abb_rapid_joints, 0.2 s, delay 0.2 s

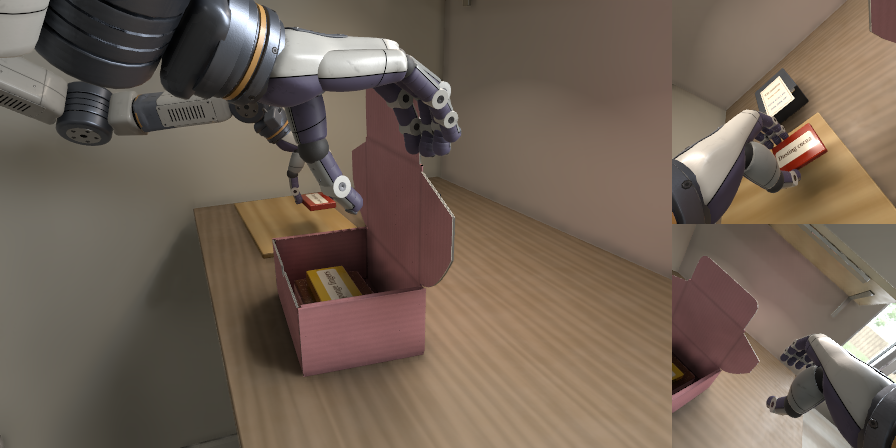R joints 91 66 -99 103 43 -24 51, 662 -276 1089, 45 15 -88, 83 28 47, 60, tips 15 9 124, 21 84 126, 4 84 125, -12 85 122, -27 87 109. L joints 49 34 -44 71 36 -61 28, 710 301 904, 1 0 -100, -100 -7 -1, 49, tips 15 -13 124, 21 -77 125, 4 -77 125, -13 -76 122, -28 -73 109. Torso joints 758. Base. Camera 538 -648 1181, 21 92 -33, 97 -23 -4
T_ROB_R: MoveAbsJ [90.9,65.6,-99.2,102.9,43.3,-24.3,50.5], vmax, fine, tool0;
T_ROB_R: g_MoveTo 59.7;
T_ROB_R: Set_thumb [14.7,9.2,124.3];
T_ROB_R: Set_index [20.8,83.8,125.6];
T_ROB_R: Set_middle [4.1,84.1,125.4];
T_ROB_R: Set_ring [-12.2,84.8,121.9];
T_ROB_R: Set_little [-27.5,86.6,109.0];
T_ROB_L: MoveAbsJ [49.1,34.5,-44.0,70.6,35.5,-61.1,28.5], vmax, fine, tool0;
T_ROB_L: g_MoveTo 49.1;
T_ROB_L: Set_thumb [15.3,-12.9,124.2];
T_ROB_L: Set_index [21.0,-76.8,125.1];
T_ROB_L: Set_middle [4.0,-77.1,124.9];
T_ROB_L: Set_ring [-12.6,-76.4,121.9];
T_ROB_L: Set_little [-27.9,-73.4,109.3];
Set_torso [758.1];
Set_base [0.0,0.0,0.0];

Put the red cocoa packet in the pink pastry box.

T_ROB_R: MoveAbsJ [91.0,65.5,-99.3,102.9,43.4,-24.3,50.4], vmax, fine, tool0;
T_ROB_R: Set_thumb [14.8,9.3,124.3];
T_ROB_R: Set_index [20.7,83.9,125.7];
T_ROB_R: Set_middle [4.2,84.3,125.5];
T_ROB_R: Set_ring [-12.2,84.3,121.9];
T_ROB_R: Set_little [-27.6,86.8,108.9];
T_ROB_L: MoveAbsJ [51.0,31.6,-46.8,83.0,31.5,-72.7,38.1], vmax, fine, tool0;
T_ROB_L: g_MoveTo 34.5;
T_ROB_L: Set_thumb [15.1,-18.9,124.5];
T_ROB_L: Set_index [20.9,-73.1,124.6];
T_ROB_L: Set_middle [4.0,-75.7,124.7];
T_ROB_L: Set_ring [-12.5,-75.3,121.7];
T_ROB_L: Set_little [-27.8,-74.0,109.3];
